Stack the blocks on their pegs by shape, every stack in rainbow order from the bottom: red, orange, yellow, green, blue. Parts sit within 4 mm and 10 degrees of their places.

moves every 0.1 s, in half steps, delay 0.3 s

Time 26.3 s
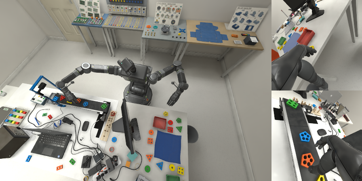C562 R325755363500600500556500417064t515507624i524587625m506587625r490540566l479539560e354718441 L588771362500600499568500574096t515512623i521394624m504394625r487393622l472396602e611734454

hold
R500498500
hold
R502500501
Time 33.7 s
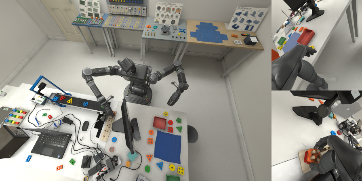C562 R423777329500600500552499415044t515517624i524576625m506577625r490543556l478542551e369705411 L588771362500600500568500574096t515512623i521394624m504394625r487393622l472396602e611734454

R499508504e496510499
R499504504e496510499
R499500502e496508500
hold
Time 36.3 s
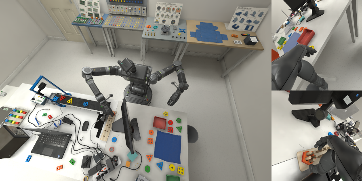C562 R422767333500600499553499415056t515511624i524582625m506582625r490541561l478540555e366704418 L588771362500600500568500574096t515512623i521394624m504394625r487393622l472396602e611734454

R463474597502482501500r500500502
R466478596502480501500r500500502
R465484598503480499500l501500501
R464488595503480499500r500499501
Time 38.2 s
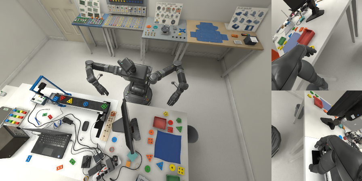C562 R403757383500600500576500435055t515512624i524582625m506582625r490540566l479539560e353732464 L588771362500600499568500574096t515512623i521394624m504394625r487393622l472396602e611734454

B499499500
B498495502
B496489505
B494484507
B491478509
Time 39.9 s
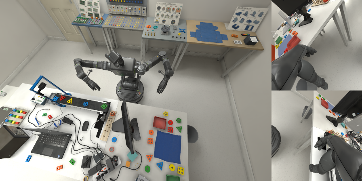C562 R372757401500600500584500446055t515512624i524582625m506582625r490540566l479539560e307732475 L558771406500600499556501583096t515512623i521394624m504394625r487393622l472396602e564734503

B475432528
B474429529
B474430528
B474429528
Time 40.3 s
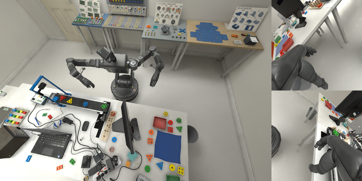C562 R352757410500600500588500453055t515512624i524582625m506582625r490540566l479539560e282732478 L537771430500600499550501587096t515512623i521394624m504394625r487393622l472396602e535734528

B474431528
B475432528
B475433528
B476436526
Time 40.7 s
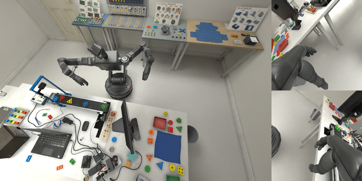C562 R331757417500600500592500461055t515512624i524582625m506582625r490540566l479539560e255732479 L513771453500600499542501591096t515512623i521394624m504394625r487393622l472396602e504734550

B477439525
B479442524
B479444524
B480447522
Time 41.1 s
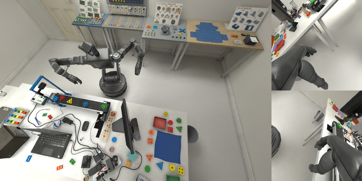C562 R310757423500600500595500468055t515512624i524582625m506582625r490540566l479539560e230732478 L489771473500600499535501594096t515512623i521394624m504394625r487393622l472396602e472734568

B482452520
B484457517
B485462515
B487466514
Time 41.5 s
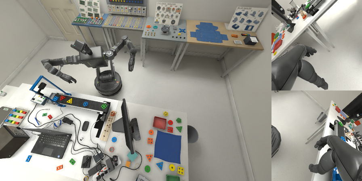C562 R293757425500600500597500475055t515512624i524582625m506582625r490540566l479539560e210732475 L468771488500600499528501596096t515512623i521394624m504394625r487393622l472396602e446734582

B489471512
B491477510
B493483507
B495488505
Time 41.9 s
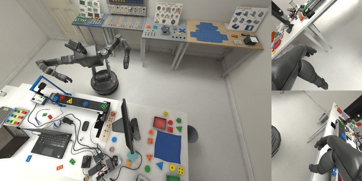C562 R281757427500600500598500479055t515512624i524582625m506582625r490540566l479539560e197732473 L453771497500600499524501597096t515512623i521394624m504394625r487393622l472396602e428734589

B498493503
hold
hold
hold
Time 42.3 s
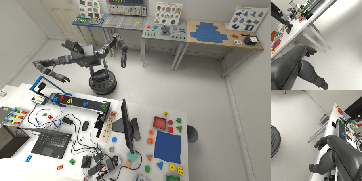C562 R276757427500600500598500481055t515512624i524582625m506582625r490540566l479539560e192732472 L447771501500600499522501598096t515512623i521394624m504394625r487393622l472396602e421734592

hold
hold
R481486493500498500500t500497500i500503500m500503500
R463476486t500495500i500505500m500505500
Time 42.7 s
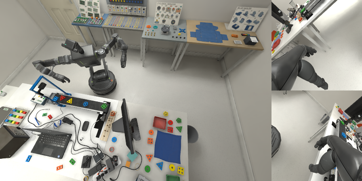C562 R276757427500600500598500481055t515512624i524582625m506582625r490540566l479539560e192732472 L447771501500600499522500598096t515512623i521394624m504394625r487393622l472396602e421734592

R437474474500496500500i500504500
R420480463500492500500
R413486454502490501500
R415490448502490501500
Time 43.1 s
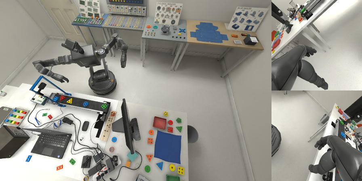C562 R271754425500600500598500482062t515509625i524586625m506586625r490540566l479539560e191734473 L447771501500600499522500598096t515512623i521394624m504394625r487393622l472396602e421734592

R420492442499490502500
R426496436499488502500
R439500423499488502500
R458504413499488502500
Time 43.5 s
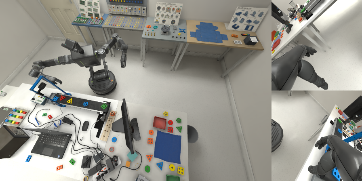C562 R252751414501600500599499489064t515507624i524587625m506587625r490540566l479539560e192733473 L447771501500600499522500598096t515512623i521394624m504394625r487393622l472396602e421734592

R490508408499488502500e541444432
R521510410499488502500e551452421
R554510420499488502500e558460421
R574508434499490502500e559466428
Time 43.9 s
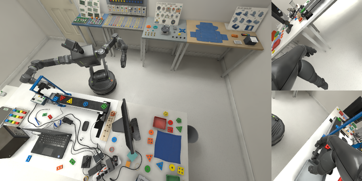C562 R241752397501600500600499498064t515507624i524587625m506587625r490540566l479539560e197723463 L447771501500600499522500598096t515512623i521394624m504394625r487393622l472396602e421734592

R588508448497490501500e558472437
R592506460498490499500
R587504473500492500500
R582502482498494499500
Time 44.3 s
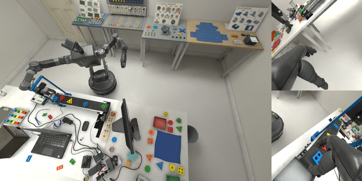C562 R253754381500600501600500506064t515507624i524587625m506587625r490540566l479539560e210715447 L447771501500600500522500598096t515512623i521394624m504394625r487393622l472396602e421734592

R564500490498496499500
R546498498
R523496500
hold
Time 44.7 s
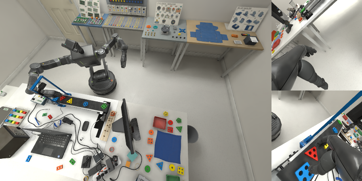C562 R271755375500600500599500512064t515507624i524587625m506587625r490540566l479539560e220712439 L447771501500600500522500598096t515512623i521394624m504394625r487393622l472396602e421734592

hold
hold
hold
hold
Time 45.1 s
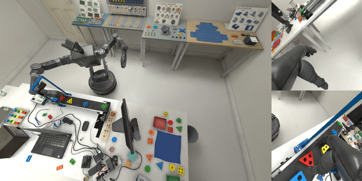C562 R275755375500600500599500513064t515507624i524587625m506587625r490540566l479539560e221712438 L447771501500600500522500598096t515512623i521394624m504394625r487393622l472396602e421734592

R499498504
hold
hold
hold
R499512502500498500500
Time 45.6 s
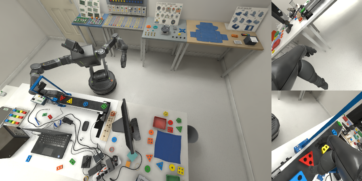C562 R275755375500600500599500513064t515507624i524587625m506587625r490540566l479539560e221712438 L447771501500600500522500598096t515512623i521394624m504394625r487393622l472396602e421734592

R499526502
R499536502500498500500
R499536502
R499530502
R499520502
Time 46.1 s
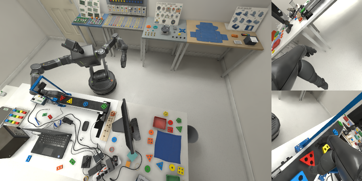C562 R275759375500600500599500514064t515507624i524587625m506587625r490540566l479539560e220714438 L447771501500600500522500598096t515512623i521394624m504394625r487393622l472396602e421734592

R499512502
R499506502
hold
hold
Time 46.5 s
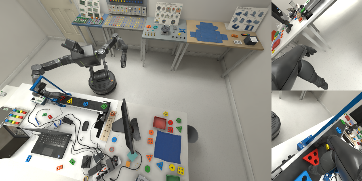C562 R275765375500600500599500514064t515507624i524587625m506587625r490540566l479539560e220716437 L447771501500600500522500598096t515512623i521394624m504394625r487393622l472396602e421734592

hold
Rt500506500i500495500m500494500
Rt500511500i500489500m500489500
Rt500512500i500488500m500488500
Rt500511500i500488500m500488500
Rt501502500i500500499m500500499
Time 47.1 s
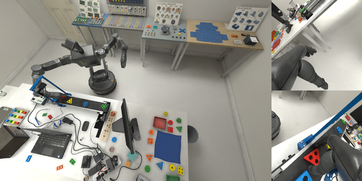C562 R275766375500600500599500514058t515510625i524584625m506583625r490540566l479539560e220716437 L447771501500600500522500598096t515512623i521394624m504394625r487393622l472396602e421734592

Rt501508498i499499499m500499498r500500498l500501498
Rt501515497i499496499m500496498r500500497l500500497
Ri499493500m500494499r500500497l501500497
Rt501515498i498490499m500491499r500500497l501500497
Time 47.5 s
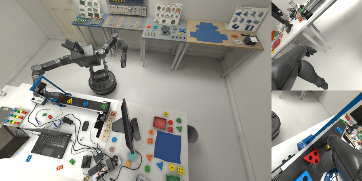C562 R275766375500600500599500514047t515515625i524577625m506577625r490540566l479539560e220716437 L447771501500600500522500598096t515512623i521394624m504394625r487393622l472396602e421734592

Ri498489498m501490498r500500497
Rt501515498r500500497l500500498
Rm501492498r500500497l500500498
R499496502
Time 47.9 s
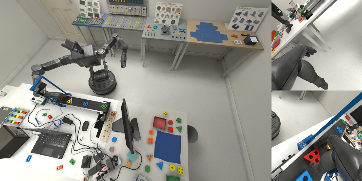C562 R275766375500600500599500514044t515517624i524577626m505576625r490540562l479539556e220716437 L447771501500600500522500598096t515512623i521394624m504394625r487393622l472396602e421734592

R499482502498500499500t501517497i498492499r500501498l500501498
R497466503498502499500
R484442503498512499500
R468428501500522500500r500501498l500501499
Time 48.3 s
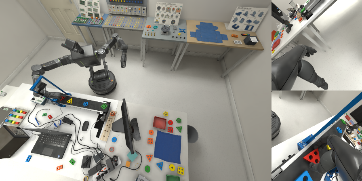C562 R275766375500600500599500514044t515516624i524576625m506575625r490540559l479539553e219716437 L447771501500600500522500598096t515512623i521394624m504394625r487393622l472396602e421734592

R452436497500530500500
R443456491500536500500
R441470486500538500500r499502499l500501499
R444474483500538500500
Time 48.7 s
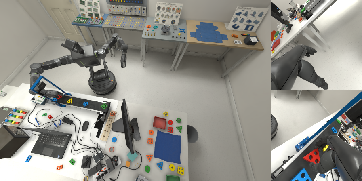C562 R271754375500600499600500503044t515517624i524576625m506576625r490541557l478541552e216712442 L447771501500600500522500598096t515512623i521394624m504394625r487393622l472396602e421734592

R448478480500538500500
R451482477499538502500
R453484471499538502500
R459486467500538500500
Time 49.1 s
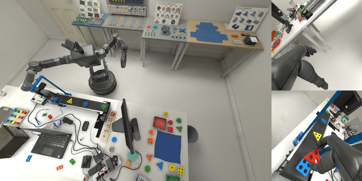C562 R259748372500600500597499475044t515517624i524576625m506576625r490543556l478542551e212711447 L447771501500600500522500598096t515512623i521394624m504394625r487393622l472396602e421734592

R462488464500538500500
R466488461500536500500
R467488457497536501500
R471490453497538501500
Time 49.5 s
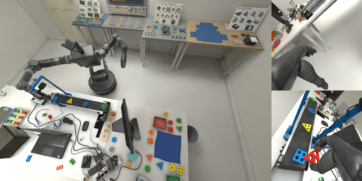C562 R249745365500600500586500448044t515517624i524576625m506576625r490543556l478542551e211710449 L447771501500600500522500598096t515512623i521394624m504394625r487393622l472396602e421734592

R476490446500538500500
R480492441500536500500
R483494438499534502500
R489494438497532501500
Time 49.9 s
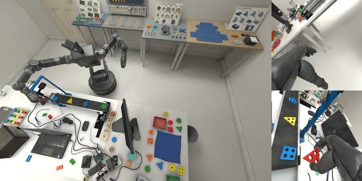C562 R242743355500600499568500427044t515517624i524576625m506576625r490543556l478542551e216708445 L447771501500600500522500598096t515512623i521394624m504394625r487393622l472396602e421734592

R495492445498524499500
R499494457500516500500
R500496477499508502500
hold
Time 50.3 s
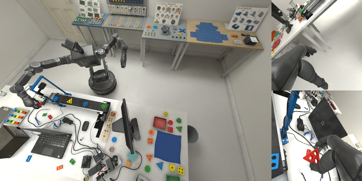C562 R239742341500600500548500412044t515517624i524576625m506576625r490543556l478542551e226707436 L447771501500600500522500598096t515512623i521394624m504394625r487393622l472396602e421734592

R499496502
hold
hold
hold
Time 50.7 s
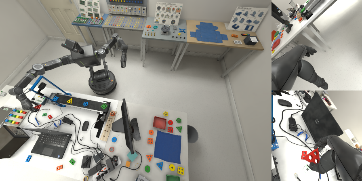C562 R239742337500600500543500410044t515517624i524576625m506576625r490543556l478542551e230708433 L447771501500600500522500598096t515512623i521394624m504394625r487393622l472396602e421734592

hold
R501498503
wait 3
B500505496
B499514490
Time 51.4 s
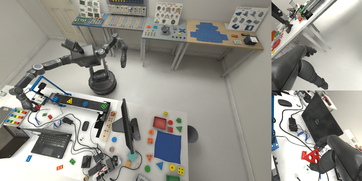C562 R239742337500600500544500410044t515517624i524576625m506576625r490543556l478542551e230708433 L447771501500600500522500598096t515512623i521394624m504394625r487393622l472396602e421734592

B498524483
B497533477
B497541471
B497549465
